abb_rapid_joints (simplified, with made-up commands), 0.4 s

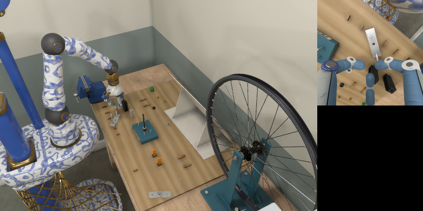R joints -36 10 -21 129 3 44 -81, 372 86 118, -3 -4 -100, -8 100 -4, 24, tips 0 -20 132, 17 10 132, -17 10 133. Torso joints 580. Base. Camera 127 -1099 1140, 29 69 -66, 90 -42 -4
MoveAbsJ [-36.5,10.3,-21.2,128.7,2.6,44.2,-80.9], v10, fine, tool0;
g_MoveTo 23.6;
Set_thumb [0.0,-19.8,132.5];
Set_index [17.0,9.6,132.1];
Set_middle [-17.3,10.2,132.6];
Set_torso [580.3];
Set_base [0.0,0.0,0.0];

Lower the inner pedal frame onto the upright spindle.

MoveAbsJ [-37.9,10.8,-19.3,129.4,2.6,43.2,-93.9], v50, fine, tool0;
g_MoveTo 23.8;
Set_thumb [0.0,-20.4,132.5];
Set_index [17.2,9.7,132.2];
Set_middle [-17.5,9.9,132.2];
Set_base [0.0,0.1,0.0];
